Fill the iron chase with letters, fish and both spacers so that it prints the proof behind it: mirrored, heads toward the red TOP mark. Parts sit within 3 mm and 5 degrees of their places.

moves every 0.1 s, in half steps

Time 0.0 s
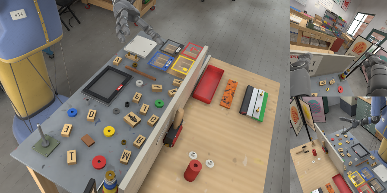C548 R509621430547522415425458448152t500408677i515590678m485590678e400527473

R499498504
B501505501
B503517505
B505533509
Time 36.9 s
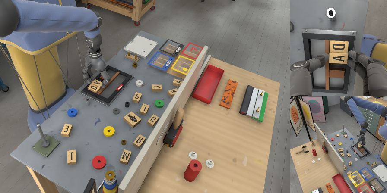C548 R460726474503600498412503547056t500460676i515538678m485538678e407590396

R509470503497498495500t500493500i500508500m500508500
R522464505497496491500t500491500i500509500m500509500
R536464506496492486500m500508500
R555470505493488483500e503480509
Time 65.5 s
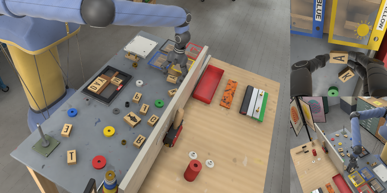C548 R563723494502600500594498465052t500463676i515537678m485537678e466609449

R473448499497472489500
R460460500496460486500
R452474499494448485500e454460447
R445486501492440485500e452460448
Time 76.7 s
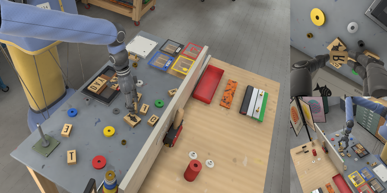C548 R506714430529594482497520598052t500463676i515537678m485537678e399587393

R473496594489460501500e520484517
R475498595492458506500
R473496594492458510500
R473498594494460513500
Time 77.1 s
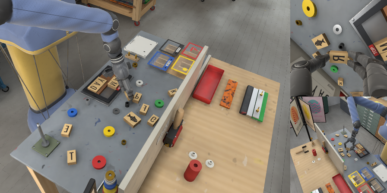C548 R500714451531594484466527590052t500463676i515537678m485537678e406583398

R476498593497460516500e538484531
R476500593498458518500e543484537
R475500595498458518500e546488538
R476500593499458521500e548490539
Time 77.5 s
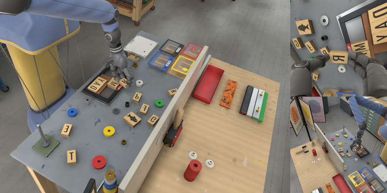C548 R495714471524597490436523573052t500463676i515537678m485537678e416578407

R478504587501460521500e548496539
R481508578502464520500e547502536
R486514563503472518500e543508531
R488518549502478513500
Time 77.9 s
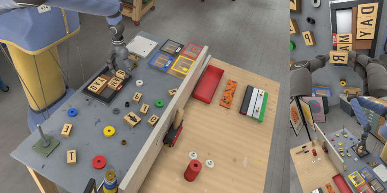C548 R490716488511599495416512553052t500463676i515537678m485537678e427577416

R492518531501486509500
R496514518501494504500
R498508508501498503500
R499500504
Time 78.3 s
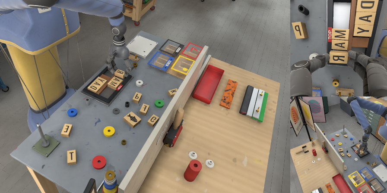C548 R489720492507600497412507547052t500463676i515537678m485537678e431579419

hold
hold
R501502504
R503506505
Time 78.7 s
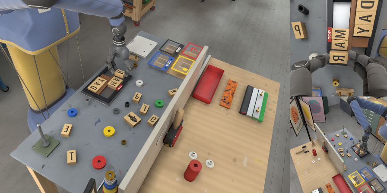C548 R489720493506600497412507547052t500463676i515537678m485537678e431580419

R501510503
R499512502
R499512502
R499510504
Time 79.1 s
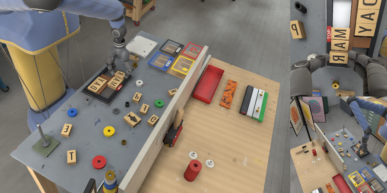C548 R490723493506600497412507547052t500463676i515537678m485537678e433582419

R497506503500498500500
R497500503499498502500
R499500502504500508500
R502502501507500511500
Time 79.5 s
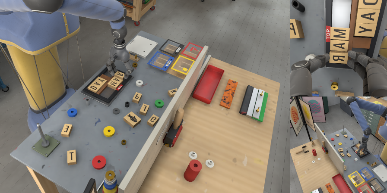C548 R489725493504600498412504547052t500463676i515537678m485537678e433583418

R501504496504500508500
R498504493
R489504488
R485502480e482498484
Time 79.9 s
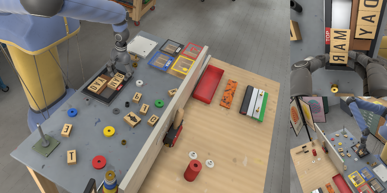C548 R488726491500600500412500547052t500463676i515537678m485537678e432585416

R485500474
R485498474499500502500
R490498480501500503500
R495498490501500503500
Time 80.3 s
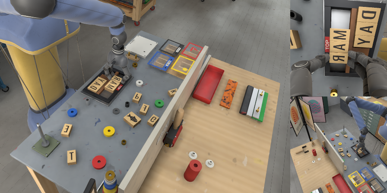C548 R486726485500600501412499547052t500463676i515537678m485537678e428585412

R497498497501500503500
hold
R499498502
hold
Rt500507499i500494499m500495499
Rt500502500i500498500m500498500
R499496502t500499500i500501500m500501500
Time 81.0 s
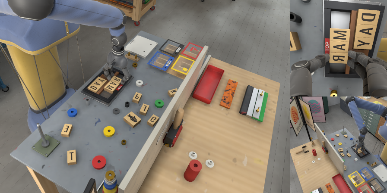C548 R485726484499600501412498547052t500462676i515537678m485537678e427585412

R501492503t500498500i500502500m500502500
R501486503t500497500i500504500m500504500
R503478503498504499500t500496500i500505500m500505500
R508470502499508496500t500490500i500510500m500510500
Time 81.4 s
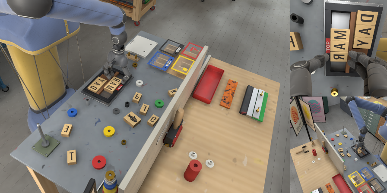C548 R486724484499600501412499548059t500459677i515540678m485540678e426583412

R516464501501516490500
R528464499501526484500
R546470496503540478500e475502479
R560476497507550473500e478512476
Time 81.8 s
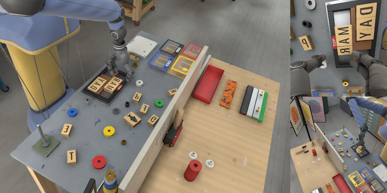C548 R493717483511599501424507565075t500451677i515548678m485548678e421581409

R567484495510556470500e482524473
R571490494513562466500e488534473
R576496493515564467500e499540479
R576498493516562470500e509540486
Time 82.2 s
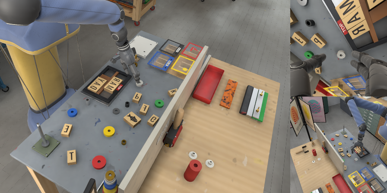C548 R509714481534594500464513592076t500450677i515548678m485548678e420587405

R575504495518560472500e519542494
R577506496518562477500e529542501
R577508496520562483500e542540514
R580508495519562487500e549534524
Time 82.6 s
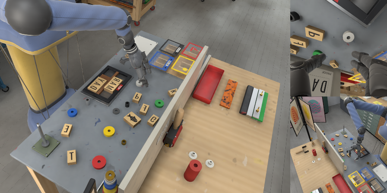C548 R526716479547588494511501599076t500450677i515548678m485548678e427594407

R580506495517562493500e559528538
R580502495517562499500e565522551
R581496497515564507500
R581498497513564513500
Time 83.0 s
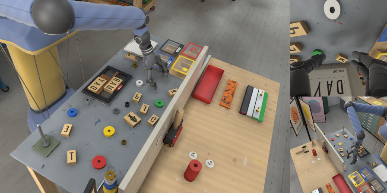C548 R544716477542589484556489582076t500450677i515548678m485548678e441599418

R579504497508562515500
R571510496505556516500e586526598
R558514498503544518500e574512600
R540514499499532516500e561502596
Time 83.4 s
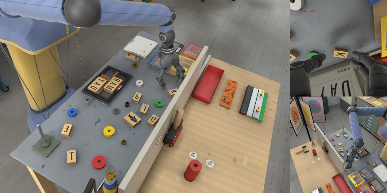C548 R559719475521595476586494551076t500450677i515548678m485548678e458603438

R525514500498520512500e543500573
R512510502498512506500e524500544
R504504501e512504521
hold
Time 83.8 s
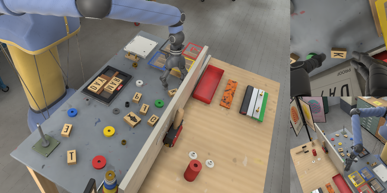C548 R563722475512596473591500541076t500450677i515548678m485548678e464602448

hold
hold
R503514499t500505500i500495500m500495500
R504530495
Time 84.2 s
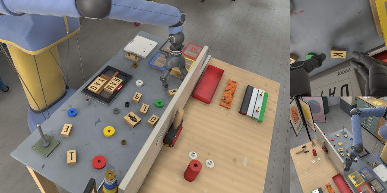C548 R563723474512596473591500542075t500451677i515548678m485548678e464603448

R504536493500502500500t500505500i500495500m500495500
R504530493t500505500i500495500m500495500
R503520497t500505500i500495500m500495500
R500508500t500505500i500495500m500495500
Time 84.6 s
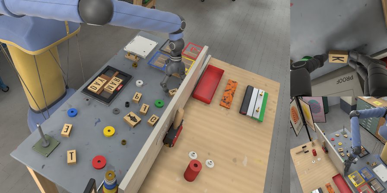C548 R564730472512596473591500541062t500457677i515542678m485542678e465608448

Rt500505500i500495500m500495500
Rt500505500i500495500m500495500
R499500502t500505500i500495500m500495500
Rt500500499i500495500m500499500
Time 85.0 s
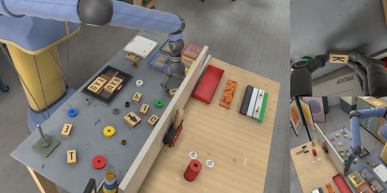C548 R564730472512596474591499541053t500462677i515538678m485537678e465608447

Rt500499500i500495500m500501500
R497500501499498502500t500503500i500499500m500498500
R497500501499494502500t500507499i500497499m500495499
R497500501497486501500t500511498i500495499m500493499
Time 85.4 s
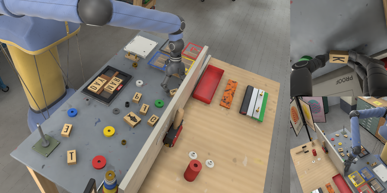C548 R564730472513596474590500544053t500463677i515538678m485537678e465608447

R495498503498470499500i500493499m500492499e491488489
R495498503500454500500
R496496501499446502500i500493499m500492498
R496496499499448502500
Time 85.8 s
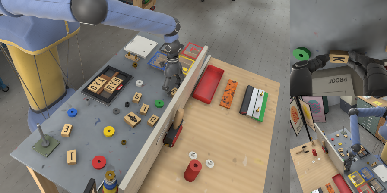C548 R564730472521596479570501572051t500463677i515537678m485537678e461604442

R497496501500462500500e484490478
R499498502500478500500
R499500504500490500500
R499502502
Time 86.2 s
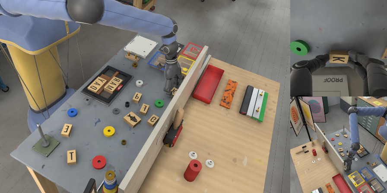C548 R564730472524596482558500581051t500463677i515537678m485537678e458601439

hold
hold
Rt500507498i500495499m500494499
R497498501t500502500i500498500m500498500
R497492501t500499500i500501500m500501500
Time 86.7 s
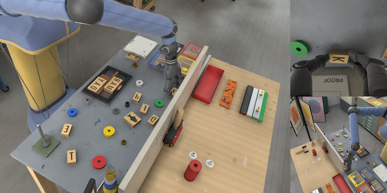C548 R564730472524596483558500581052t500463677i515537678m485537678e458602438

R499484502t500498500i500502500m500502500
R501470503501500503500t500497500i500503500m500503500
R501458503504500506500t500496500i500504500m500504500
R502456501510500514500t500489500i500510500m500510500e504490512
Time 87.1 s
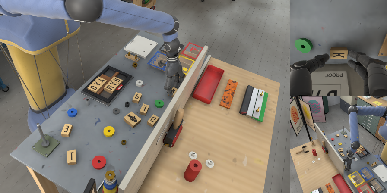C548 R564725472522596484558500581058t500459677i515540678m485540678e457599438

R503462499516500522500i500508500m500508500e515498524
R503480497517500526500t500493500m500506500
R504500499517500525500
R504512501511500516500
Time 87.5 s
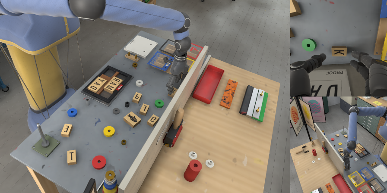C548 R564721472505600497558500581075t500450677i515548678m485548678e460600443

R500514500505500510500
R497508503503500505500
hold
hold
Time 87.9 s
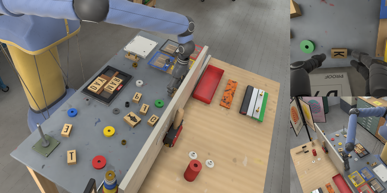C548 R564723472500600500558500581075t500450677i515548678m485548678e462603445

hold
R498508508500494500500t500504500i500496500m500496500
R494520511500488500500t500505500i500495500m500495500
R496524507500490500500t500505500m500495500
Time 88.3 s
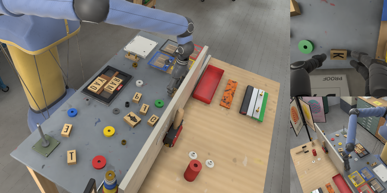C548 R563725473500600500554500584070t500453677i515545678m485546678e463604445

R499520504t500505500i500495500m500495500
R499514502t500505500i500495500m500495500
R497508501t500505500i500495500m500495500
Rt500505500i500495500m500495500
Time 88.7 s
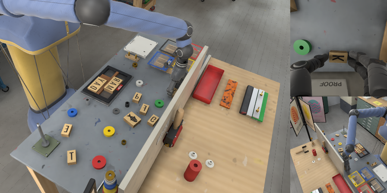C548 R563729473500600500553500585059t500459677i515540678m485540678e463606444

R499498504t500505500i500495500m500495500
Rt500506500i500495500m500495500
Rt500501500i500500501m500499500
R499498502t500504499i500498500m500497499
Rt500507498i500495499m500495499
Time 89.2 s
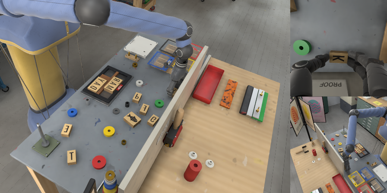C548 R563729473500600500553500585054t500461677i515538679m485537678e463606444

R499492502t500510497i500493498m500493498
R499482502t500509498
R494466504499498497500t500509498i500492498m500492498
R487454506497494495500m500492499e484468491
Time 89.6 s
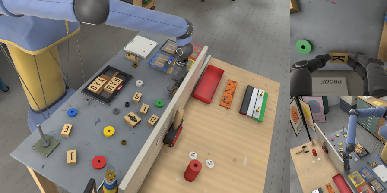C548 R563726473501600500552500585051t500463676i515537678m485537678e462604444

R472446510496484488500e466452470
R456448513494474481500e447444449
R435460519492462479500e436446439
R419476524488452479500e433450440
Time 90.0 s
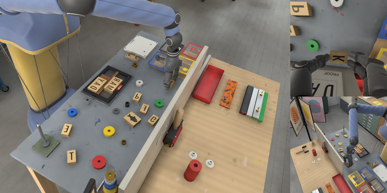C548 R554716475514599496535499594051t500463676i515536678m485537678e450591434

R407488526485446480500e437452450
R402494529482442484500e443454462
R400496530482440492500e453458476
R400494530482440498500e461460485
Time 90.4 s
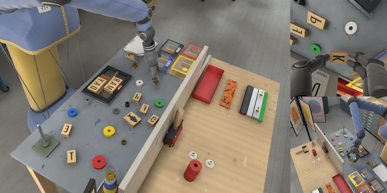C548 R533714481529595492492511599051t500463676i515536678m485537678e438579426

R403494527482442505500e467464491
R403498527484442511500e475466500
R405498528486440518500e478468503
R405500528487440521500e482472505
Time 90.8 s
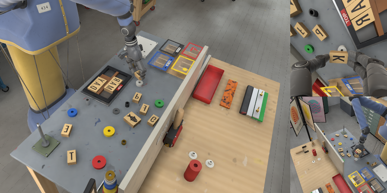C548 R511714487527596492448521583051t500463676i515536678m485537678e431570425

R412504526491444522500e488480504
R421508522494450525500e494488504
R437514517498460525500e503500503
R455520515501470521500e510508501
